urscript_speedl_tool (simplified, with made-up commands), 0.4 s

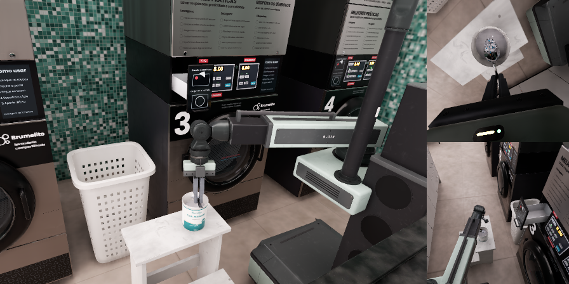R -2 655 875, 4 98 -22, 99 -1 16, 7. Camera 1331, 4 43 90, 100 -8 0

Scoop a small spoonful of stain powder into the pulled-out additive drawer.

speedl(in_tool([-0.014, -0.001, 0.016, 0.01, 0.63, 0.00]), a=5)
rq_move(254)
